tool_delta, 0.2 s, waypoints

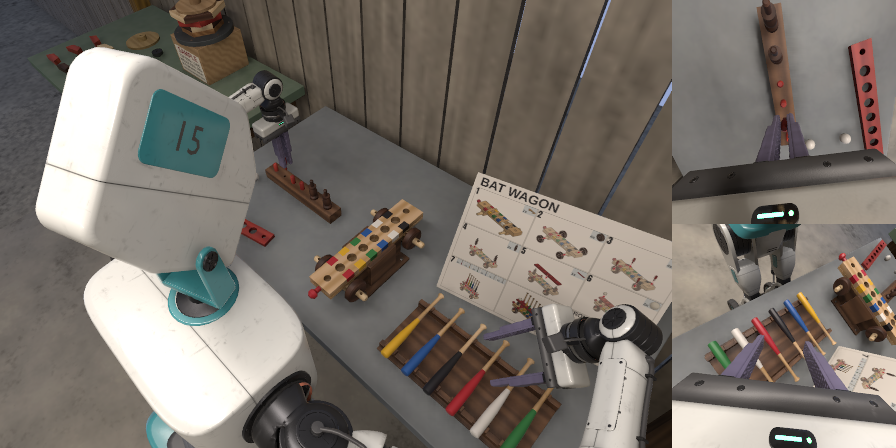R 234 836 349, -53 82 21, 2 -24 97, 73. L -226 879 1001, 0 100 0, -72 0 -70, 12. Base. Camera 987, -7 76 64, 100 9 0

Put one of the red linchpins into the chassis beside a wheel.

R500500500 L542495474500500500488 B500500500
